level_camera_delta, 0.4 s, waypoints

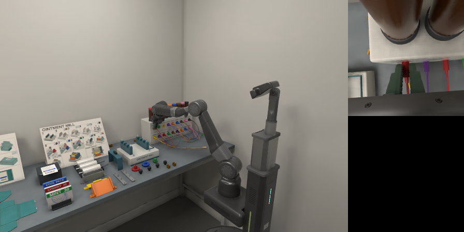R -162 577 1717, -28 90 35, 78 0 62, 11. Base. Camera 732, 0 27 96, 100 1 0

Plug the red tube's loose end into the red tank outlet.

R502500499500500500513 B499500500
